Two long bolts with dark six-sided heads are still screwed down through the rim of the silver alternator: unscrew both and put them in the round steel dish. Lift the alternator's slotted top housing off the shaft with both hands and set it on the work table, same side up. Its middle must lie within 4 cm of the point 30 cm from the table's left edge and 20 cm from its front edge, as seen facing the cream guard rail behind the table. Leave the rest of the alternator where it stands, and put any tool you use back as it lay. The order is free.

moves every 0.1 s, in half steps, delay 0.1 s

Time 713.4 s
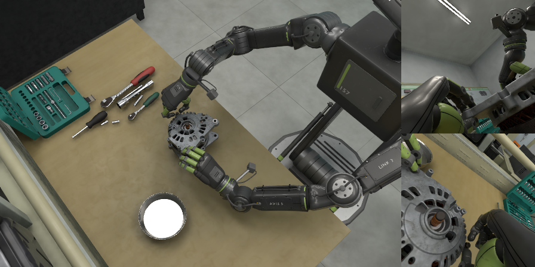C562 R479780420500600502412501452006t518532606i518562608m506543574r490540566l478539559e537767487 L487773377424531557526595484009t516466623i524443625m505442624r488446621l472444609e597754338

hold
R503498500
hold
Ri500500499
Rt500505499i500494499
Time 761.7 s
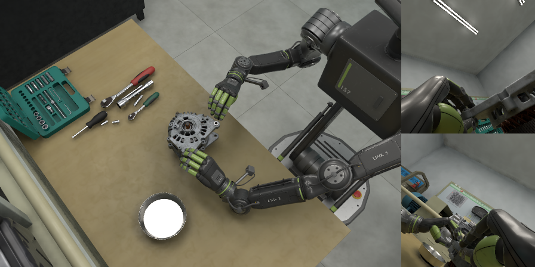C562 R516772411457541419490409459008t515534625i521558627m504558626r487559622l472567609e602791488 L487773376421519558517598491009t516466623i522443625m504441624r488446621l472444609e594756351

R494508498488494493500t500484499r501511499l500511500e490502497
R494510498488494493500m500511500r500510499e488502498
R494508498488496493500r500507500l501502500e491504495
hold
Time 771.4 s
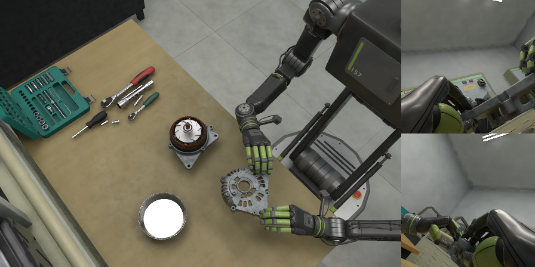C562 R547773362508535406511406466011t515535624i523562625m504561624r488557620l473557609e585775470 L542773327404527511527596499010t514468624i516444624m504443624r488446621l472444609e660753313

R500554503516498503500 L497548503499500479500
R502550501517500504500 L499544504498500477500
R502542501519500502500e494500501 L500534503498498477500i503516493m500506497
R502536501520498504500 L500528503498500477500
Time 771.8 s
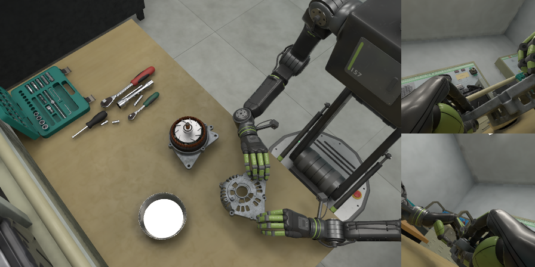C562 R546785362507542409511409459012t515534624i523562625m504561624r489556620l473557609e585775470 L541785327410541511541591498010t515470624i517446624m504444623r488446621l472444609e660753314

R502530501520500504500 L500520503498500480500
R500528500522502502500 L499514502498500483500t505464484i502514494m500504499
R501524498523502501500 L500512503497502485500
R501522498521502499500t498536482m500492497r499500500l500499500 L500508503496502486500
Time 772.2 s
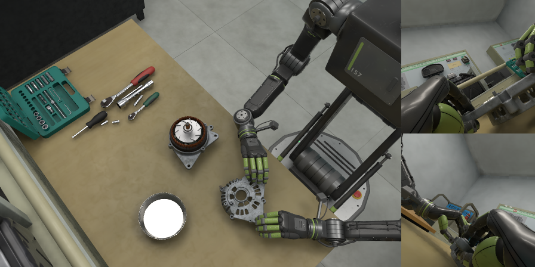C562 R546790363507549413510413451016t516533624i523564626m504562625r489555620l473557609e584774471 L541791327415552510552585497011t516471624i520445624m504444623r488446621l472444609e660753313

R501520498520502498500 L501508506497502487500t503464484i499513495
R498520499520502498500 L501506506497502487500
R498518499517504498500 L501506506
R498518499513504497500 L499504504
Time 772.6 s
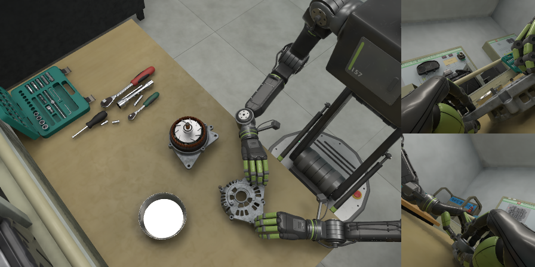C562 R547792363508555417507416445017t514532624i523564626m504564625r487558620l473556609e584774472 L541793327418556509556583495014t517472624i521444625m503442624r488446621l472444609e660753313

L499502504498502493500
hold
hold
hold
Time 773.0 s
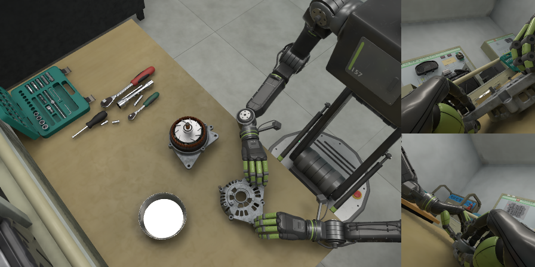C562 R547793363507555417505417445017t513532624i523564626m504564625r487559621l473556609e584774472 L541794327418556509556583494015t517472624i520443625m503441624r488446621l472444609e659752313

Rt502536483i497476491r501494498l500501500 Lt502462483i500515493m501507497
hold
R498514499 L499500504
R498514499 L501502506
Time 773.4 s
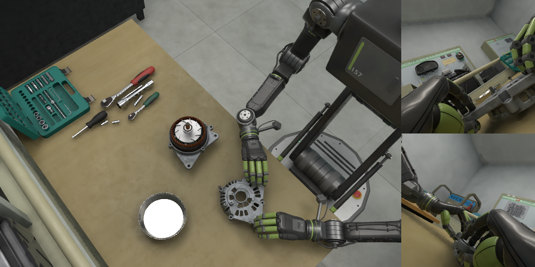C562 R547793363507555417505417445017t513532624i524564626m504564625r488559620l473557609e584774472 L541794327418556509556583494015t517472624i522443624m503441624r488446621l472444609e659753313

R498514499t503537482r501495498l500499500 L501502506t501462483i498514494m501508497
R498516499 L501502506
L499502504
hold
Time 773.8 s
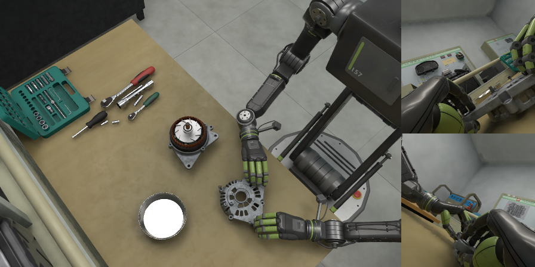C562 R547794362507555417505417445017t513532624i524563626m504564625r488560620l473557609e585774471 L541795327418556509556583494016t515472624i521443624m503440624r488446621l472444609e659753313

hold
Rt503535484m500490498r500496499l500501500 Lt502463484
Rt501518494i497489496m500495499r500498499 L499502504499500492500t500481495i500507498m500504499
Rt500499500i500501500m500501500r500501500l500501500 Lt500501500i500499500m500499500
Rt500498500i501503500m500502500r500502500l500502500 Lt500502500i500497500m500497500r500497500l500497500
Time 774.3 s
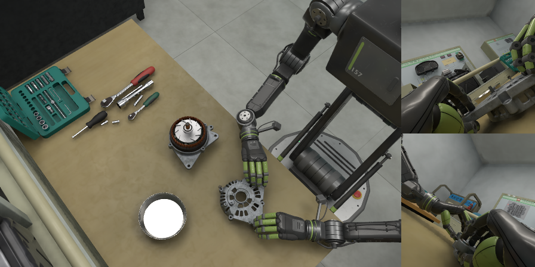C562 R547795362507556417505417444018t513531625i523563625m504564625r488560620l473557609e584774471 L541795327418556509556583494017t515474625i520443624m503440624r488446621l472444609e659753313

Rt500496500i501505500m500504500r500504500l500504500 Lt501502499i500495500m500495500r500495500l500495500
Rt501490500i500507500m500508500r500507501l500510500 Lt501503499i500491501m500492501r500485500l500486500
Rt501492500i499506500m500509500r500509501l500509501 Lt501500499i500492501
R500498500t501496499i497504499m500507500r500509501l500510500 Lt500498500i500494501m501496501l501492500
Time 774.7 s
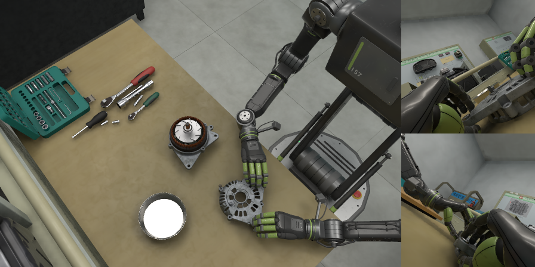C562 R547796363507558419505419442031t514525625i524571626m504571625r488567621l473564609e583774472 L541795327419558509558581494030t515479624i520435625m503434625r488436621l472434610e659753313

Rt501498500i497500499m500499500r500503501l500507500 Lt500497499l501496500
Rt501498500i498498500m500495500r500499501 Lt500496500
Lm500499500
Rt501497500 Lt500496500
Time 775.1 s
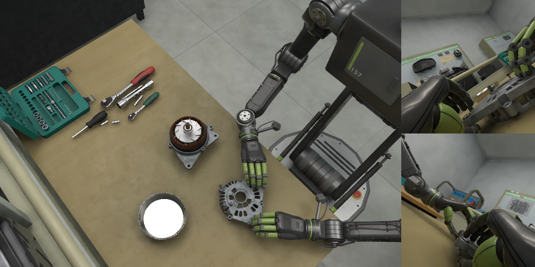C562 R547796363507559420505419441032t514524624i521572625m504572625r488572622l473573609e583774472 L541795327420559509558581494031t515477624i520432625m504431625r488430621l473428610e659753313

Rt501497501i500499500
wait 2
R505494507 L507496501
R508488512t501497501 L517498501
R509488523t501499500 L527498499t499497500e520490491
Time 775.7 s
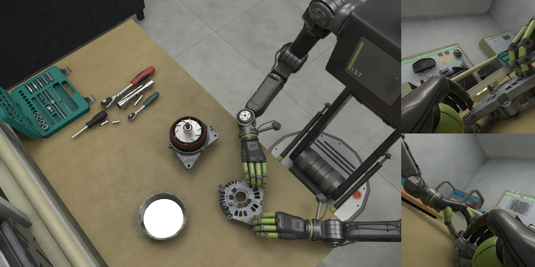C562 R547795363507559420505419441033t515522625i521571625m504571625r488571622l473573609e584774474 L542795327420559509559581494030t515476624i520431625m504431625r488430621l473428610e661752313

R509490533503500500500t500501500 L534496497
R507484536510502500500 L539492496t500501500
R502472533517506501500 L544490497
R497464523524508502500 L542482496
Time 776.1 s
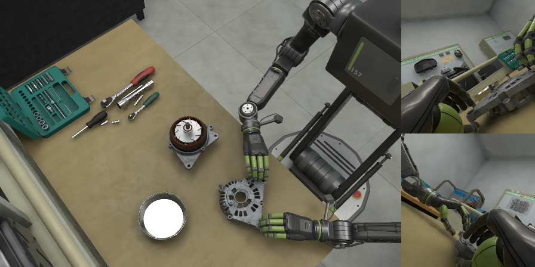C562 R549793370506563423505423437033t516522625i521571625m504571625r488571622l473573609e583771483 L550794326420559509559581494028t515474624i520431625m504431625r488430621l473428610e668750310

R496460515527508502500 L539474493t500501500
R496458507527506502500e430464536 L538472492
R494464498530508498500e459488500 L540468492
R486472489534510497500 L543464491
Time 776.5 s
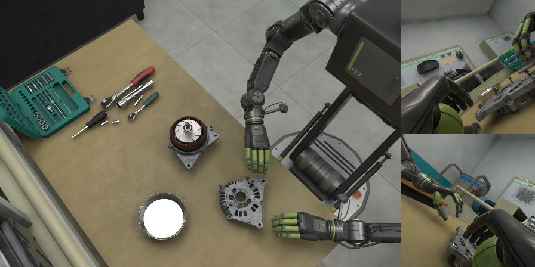C562 R548786373502578438502438422033t516523625i521570625m504571625r488571622l473573609e570764490 L558789325420559509559581494030t515475624i520431625m504431625r488430621l473428610e677745308

R480480484538512498500 L546460491500496500500
R478484479542514496500 L547456490500486500500
R475484477545516495500 L547454490500476503500
R475484477545516495500 L546452491500470503500e566498533
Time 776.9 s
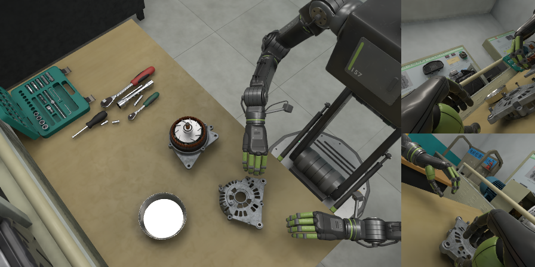C562 R543783370499593463493463407033t516523625i521570625m504571625r488571622l473573609e566769475 L568781322419559503559581498030t515475624i520431625m504431625r488430621l473428610e690741310

R475486477545514495500 L544450490499466502500e560498534
R476486475547514497500 L542452490499462502500e551496529
R481488482537512496500 L533466491499470502500e533496519
R492492494517506498500 L517482495
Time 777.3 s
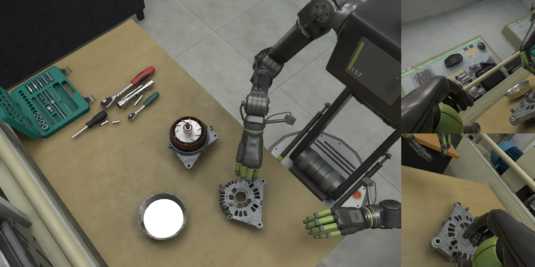C562 R538780366500600496482496402033t516523625i521570625m504571625r488571622l473573609e555767455 L577771319420558483557582512030t515475624i520431625m504431625r488430621l473428610e701740316

R499498502 L503494500499496502500
L499498504
hold
hold
